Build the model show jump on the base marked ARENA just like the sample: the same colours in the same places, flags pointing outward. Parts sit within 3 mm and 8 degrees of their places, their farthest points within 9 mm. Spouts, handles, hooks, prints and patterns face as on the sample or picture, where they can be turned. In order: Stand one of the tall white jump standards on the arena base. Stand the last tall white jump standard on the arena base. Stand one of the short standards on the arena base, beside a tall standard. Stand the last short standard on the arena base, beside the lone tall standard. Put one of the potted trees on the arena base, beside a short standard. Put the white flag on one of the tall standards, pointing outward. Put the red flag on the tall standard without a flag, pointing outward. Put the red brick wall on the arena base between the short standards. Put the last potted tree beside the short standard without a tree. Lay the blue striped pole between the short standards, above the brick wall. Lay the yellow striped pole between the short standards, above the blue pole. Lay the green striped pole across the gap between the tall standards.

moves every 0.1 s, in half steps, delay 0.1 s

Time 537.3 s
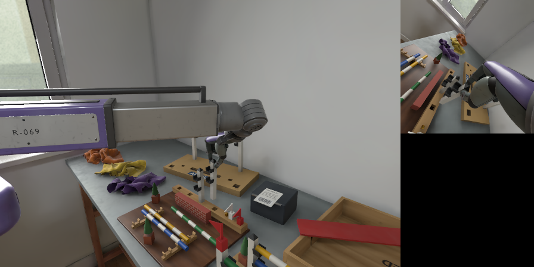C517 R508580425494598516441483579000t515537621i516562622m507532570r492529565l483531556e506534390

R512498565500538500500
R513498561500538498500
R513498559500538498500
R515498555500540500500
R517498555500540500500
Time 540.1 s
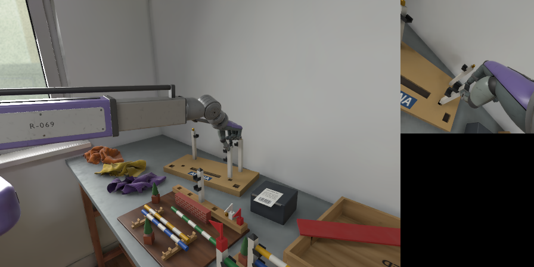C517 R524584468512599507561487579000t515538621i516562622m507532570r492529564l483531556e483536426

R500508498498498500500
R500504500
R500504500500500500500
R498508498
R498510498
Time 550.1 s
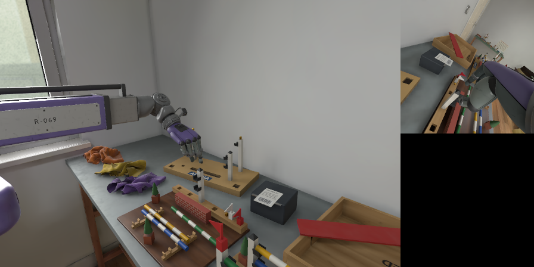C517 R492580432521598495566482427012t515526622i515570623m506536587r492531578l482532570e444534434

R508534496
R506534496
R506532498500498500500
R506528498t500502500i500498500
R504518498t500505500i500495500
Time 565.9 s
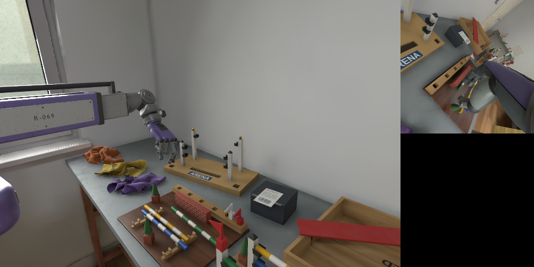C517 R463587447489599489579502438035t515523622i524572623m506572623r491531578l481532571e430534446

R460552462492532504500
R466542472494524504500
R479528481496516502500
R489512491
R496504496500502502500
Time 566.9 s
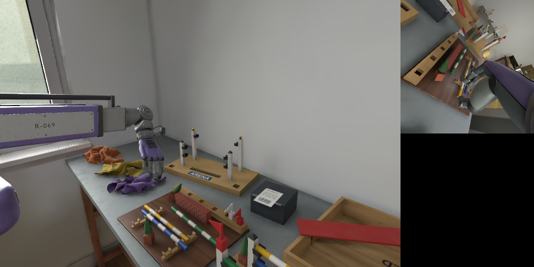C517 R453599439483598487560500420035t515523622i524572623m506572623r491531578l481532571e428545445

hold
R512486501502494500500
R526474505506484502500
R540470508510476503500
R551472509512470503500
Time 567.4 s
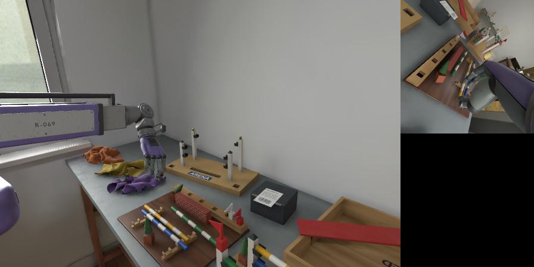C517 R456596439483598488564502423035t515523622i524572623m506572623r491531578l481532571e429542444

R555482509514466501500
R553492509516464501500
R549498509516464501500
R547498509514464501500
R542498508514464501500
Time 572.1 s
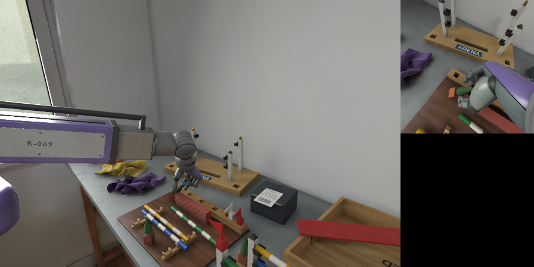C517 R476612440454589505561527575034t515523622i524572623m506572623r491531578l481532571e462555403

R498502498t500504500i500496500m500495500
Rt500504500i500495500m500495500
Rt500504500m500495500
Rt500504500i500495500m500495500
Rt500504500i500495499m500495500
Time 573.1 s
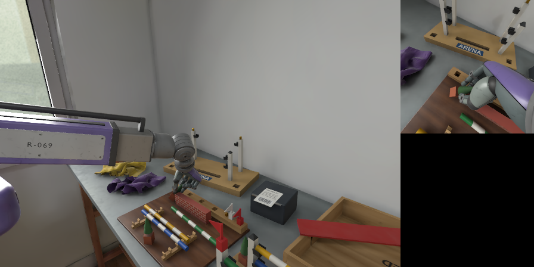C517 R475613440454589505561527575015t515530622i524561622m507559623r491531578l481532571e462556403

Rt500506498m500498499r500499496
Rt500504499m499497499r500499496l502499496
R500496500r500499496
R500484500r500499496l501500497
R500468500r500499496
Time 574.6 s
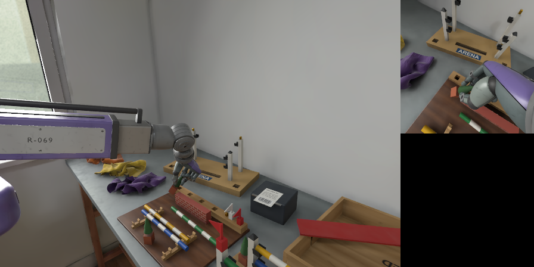C517 R475605440454589505561527575013t515533622i524561622m506560623r492529567l483531560e462549403

R565494524491512482500l501500500
R584496531491514474500m500495498r499500497
R594498533488516471500
R596498533488518469500
R598496533488518469500
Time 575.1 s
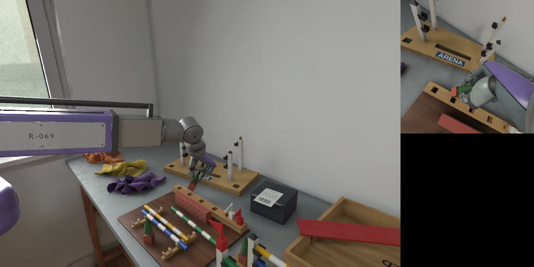C517 R494605446471596502573521565013t515533622i524561622m506560623r492529566l483531559e469547412

R598496529488518469500
R598498527486518467500
R592500525486516469500
R577500522490514472500
R559500515493512478500
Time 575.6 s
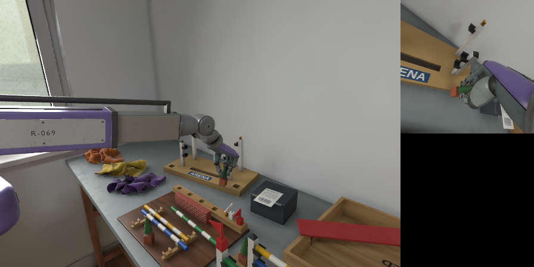C517 R520604453497600492586506551013t515533622i524561622m506560623r492529566l483531559e479548426

R535498508495508486500
R516498503498504492500
hold
hold
hold
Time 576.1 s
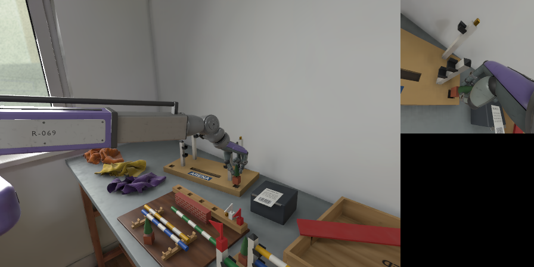C517 R530605456507599488589499546013t515533622i524561622m506560623r492529566l483531559e482550432

hold
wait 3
R500504498498504502500
R500510500498506502500
R500510500498504502500
R500506498t501508497m500496499
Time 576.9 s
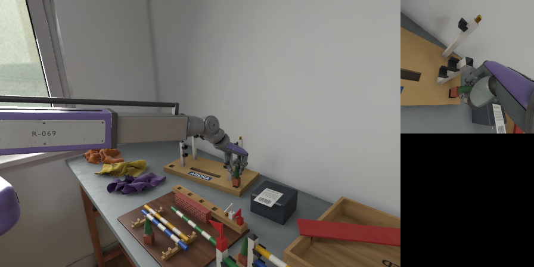C517 R530606456506599487590500543013t515533622i524561622m506560623r492529566l483531559e483551433

R498506498
R498506498
R500508500
R500510498
R498510498
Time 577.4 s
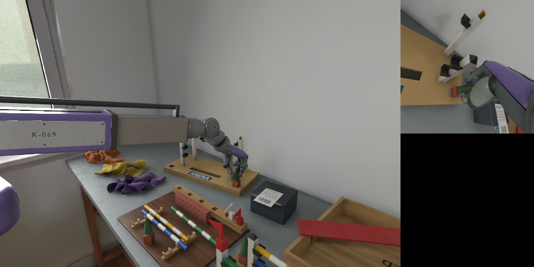C517 R530609456506599487590501543013t515533622i524561622m506560623r492529566l483531559e483553433

R498506498
hold
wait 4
Rt500504499i499498500m500498499r500500499l501500500
Rt500499500i500499500m500499500r500501500l500501500
Ri500501500m500501500r499500500l500500501
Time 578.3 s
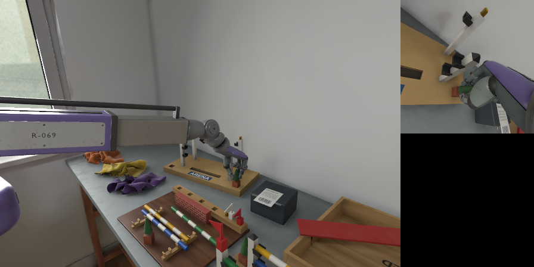C517 R529610456506599487590500543013t515533622i524561623m506560623r492529566l483531559e483554433

Rr499500500l500500501
Rt500499500i500502500m500502500r500499500
Ri500502500m500502500r500500499l501500500
Rt500495500i500506500m500506500r501500500
Rt500494499i500508500m500510499r500500503l500500502
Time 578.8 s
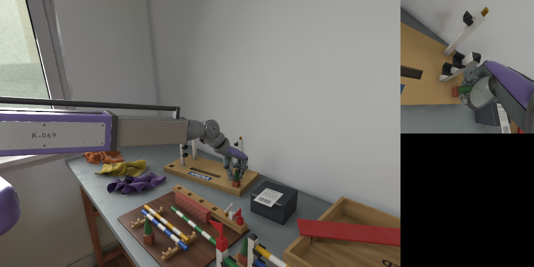C517 R529610456506599487590501543017t515531622i524563623m506562623r492529567l482531559e483554433

Rt500495500m500507500r500500505l500500507
Rt500498500i500503500m500503500r500500506l500500505
R498488500t500498500i500502500m500501500r500500505l501500506
R498468502t500497500i500502500m500502500r500501503l500500505
R496450504r499501503
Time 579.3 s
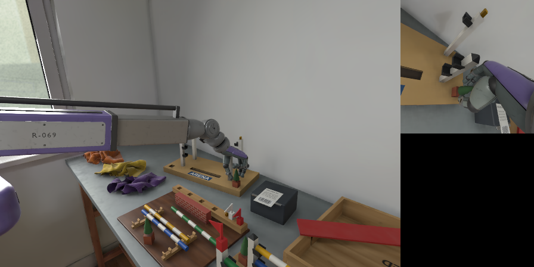C517 R529608456506599487590501543031t515525622i524571623m506570623r492529574l482531565e483554433

R496440504t500498500
R498448504r500501502l500501502
R498468502r500501502
R498488500l501501502
hold
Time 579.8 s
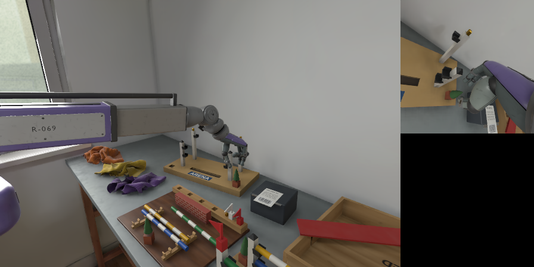C517 R529597457506599487590501543035t515523622i524573623m506572623r492531577l482531569e482544434

R500498500
Rl500501501
hold
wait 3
R502486494500492498500t500503500i500499500m500496500
R503474490500484496500t500506500i500495500m500495500
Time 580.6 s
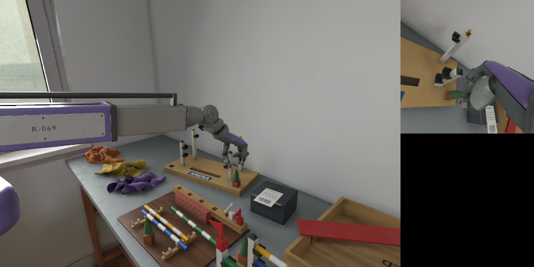C517 R529597457506599487590501544035t515523622i524573623m506572623r491531578l482532570e482544434

R505468486500476494500t500510500i500492500m500495500
R507470480500470492500t500504500i500491500m500494500
R507480476498466492500t500503500i500497500m500495500
R505492474498464492500t500502500i500497500m500496500
R505498474500464492500t500504499i499500500m500498499r500500499l501500500
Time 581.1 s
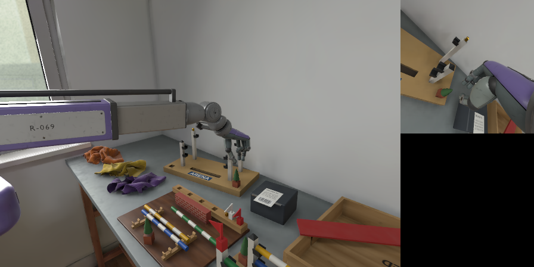C517 R531591453515598488576496565019t515530622i524564623m506564623r491531578l482532570e483539426

R502500472500464492500t500499500m500499500
R498498472500464492500t500499500
R496498472498464492500t500503499i500498500m500497499r500500498l500500499
R494498470498464492500t500500501i501500500m499500500r499500500l500500501
R494500468500464492500t500501500m500499500
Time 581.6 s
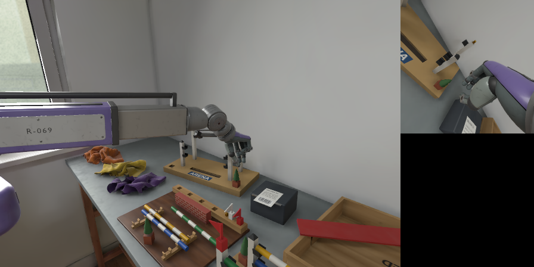C517 R531591446525596493550493586015t515533621i523563623m506561622r492531577l482532569e485541414

R492500468500464492500t501505499i500498500m500498500r500500498l501500499
R492500466498462492500t500501500i500499500m500501500r501500500l500501501
R490498465497462490500
R488498463499464490500r500500501
R486498463500464492500
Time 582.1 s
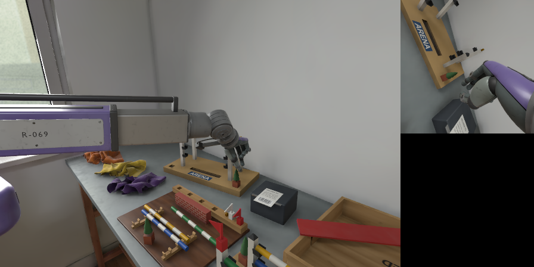C517 R530591438534594502518491598013t515534622i524562623m506562623r492531578l481533570e487542401

R486500463498464494500t500499500l501500500
R484500459498464492500
R482500457498464492500
R481500455498464492500
R483500453498464492500
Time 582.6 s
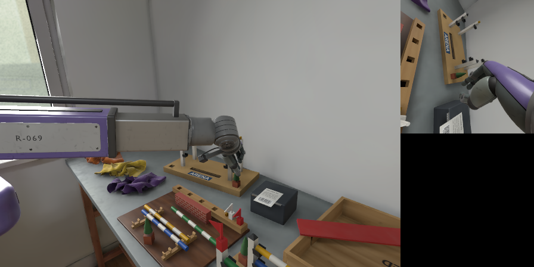C517 R525591428539591513484493598014t515533622i524562623m506562623r491531578l482533570e489542389

R481500453498464492500
R481500451498464492500
R481500447498464494500
R481502445498464494500
R481510445498464492500
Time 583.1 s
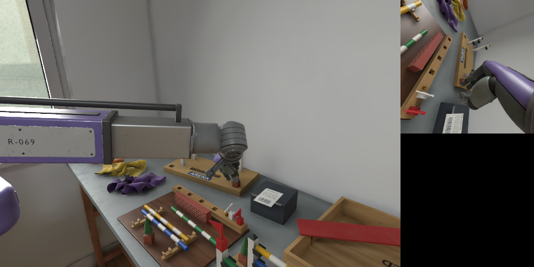C517 R521591415539588525452496588015t515533622i524562623m506562623r491531578l482533570e492543376

R481518447498466492500
R483526455498472494500
R488530465498476496500
R493522478498486498500
R495512490498494500500
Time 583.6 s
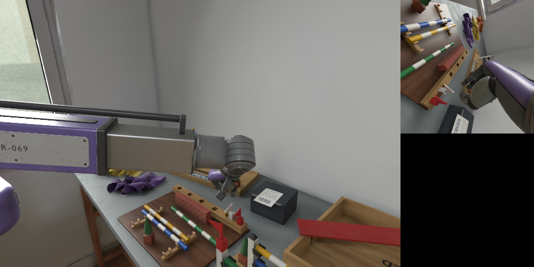C517 R516597404537586535431501572015t515533622i524562623m506562623r491531578l482533570e494547366

R496504496498498500500
hold
hold
hold
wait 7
R500512502
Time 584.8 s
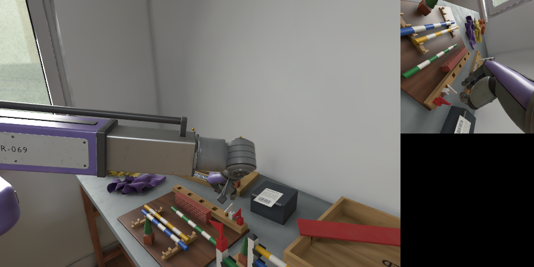C517 R516598403536587534430501571015t515533622i524562623m506562623r491531578l482533570e495548366

R500526502
R500534500
R498534498500498498500
R498532500
R498528500500500500500t500501500i500498499m500499500
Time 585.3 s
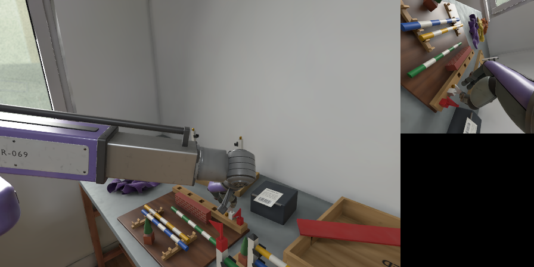C517 R516605403537586535429502571015t515533622i524562623m506562623r491531578l482533570e495553366

R500518500t500505500i500494499m500496500
R500510498i500497499
Ri500499500m500496500
R498498500t500504500i500499500m500496500
Ri500496499m500496500
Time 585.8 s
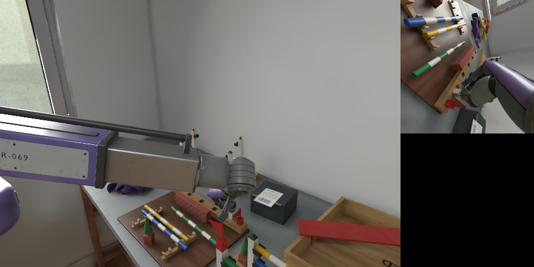C517 R516609403537586535429502571006t515538622i524559622m506558623r491531578l482533570e495558366

Rt500504500i500495499m500496500
Rt500504500i500495498m500496500
Rt500501500i499499500m501500500
Rt501505498i499498500m500498499r500500498l501500499
Rt501507496m500498498r500499496l501499496
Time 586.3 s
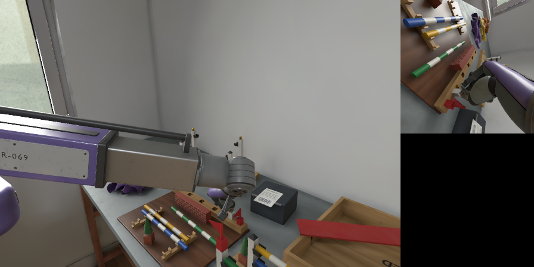C517 R516609403537586534429502571000t515540622i524555621m506555623r491531578l482533570e495557366

Rt501508497i499496499m499496498
Rr500499496l501499496
R500496500r500499496l501499496
R500480500r500499496
R498464500r500499496l501500496
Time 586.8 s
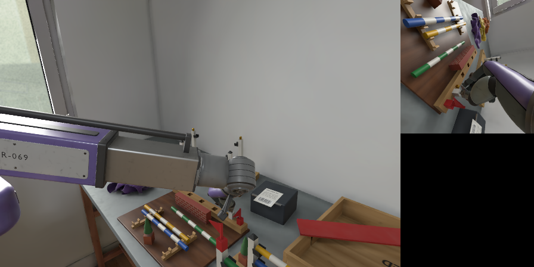C517 R516608403537586534429502571000t515541622i523555621m506554622r492530573l483531564e495557366

R498458500r500499496l501500497
R498462500
R500478500r500499496l501500498
R500492500
hold
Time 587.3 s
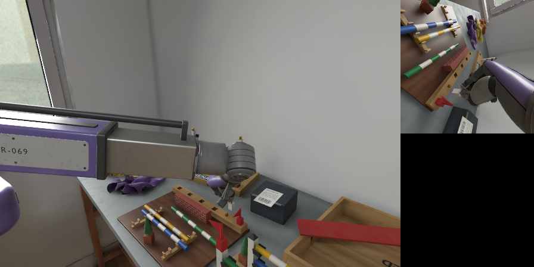C517 R516600403537587534429502571000t515541622i523555621m506554622r492529568l483531560e495550366

hold
R497484516500504500500
R496466536500512500500t500507497r500501498
R493450556500518500500
R492440571500524500500
R491434583500526500500
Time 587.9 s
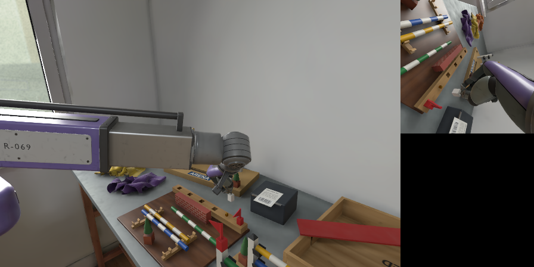C517 R516594410539587531435502576000t515541622i523555621m506554622r492529567l483531559e492545372

R491434589500528500500
R489438591500528500500r499500497
R487442593500528500500
R483446597502528500500
R481452597502530498500
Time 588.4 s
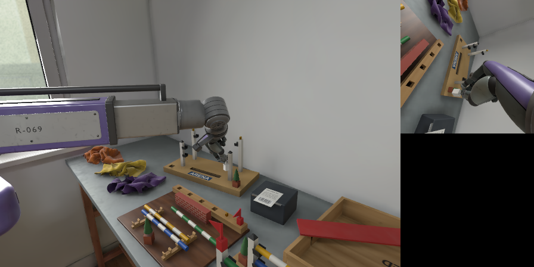C517 R514578433545587519456503590000t515541622i523554621m506554622r492529566l483531559e483531392

R480458599500530498500
R478464601500530500500
R478472603502532500500
R474478606500532500500
R472486604500532498500
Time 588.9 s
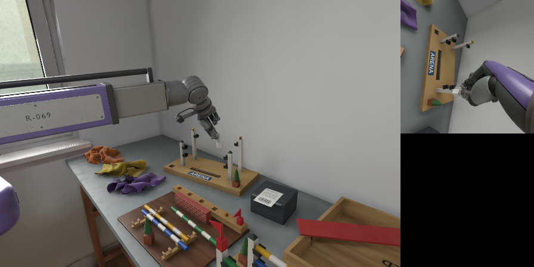C517 R509568459548587506483503598000t515541622i523554621m506554622r492529566l483531559e471522416

R470492604500532498500
R468496604500532500500
R466498604500534500500
R464498604500534500500
R462498602502534500500
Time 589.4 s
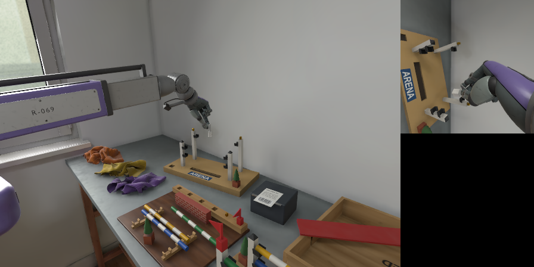C517 R501566487548587490513504599000t515541622i523554621m506554622r492529566l483531559e459520446

R462498600502534500500
R460498600500534500500
R457498599500534500500
R455498593500534500500
R460498578500530500500
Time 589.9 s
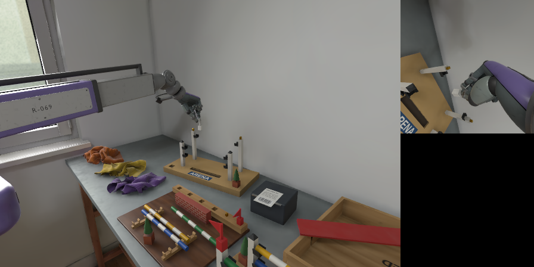C517 R490566514542587476543505590000t515541622i523554621m506554622r492529566l483531559e447520478

R467498562500522500500
R480498535500512500500
R491498515500506500500
hold
hold
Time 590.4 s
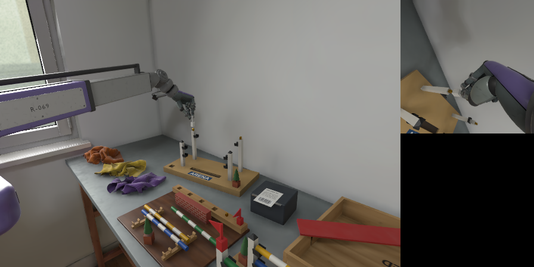C517 R483566528537587468558505581000t515541622i523554621m506554622r492529566l483531559e440520497

hold
hold
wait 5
R502496496
hold
hold
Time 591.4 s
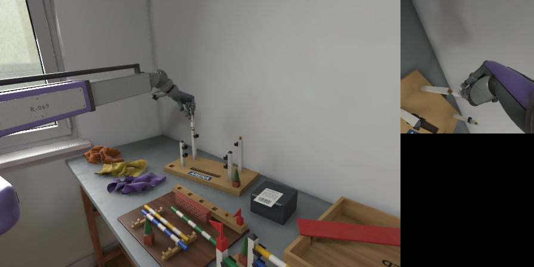C517 R483566528537587468558505581000t515541622i523554621m506554622r492529566l483531559e440520497

hold
R500504494506498496500
R500510492510494493500
R500510492
R500506496
R500504498i500498499m500496498
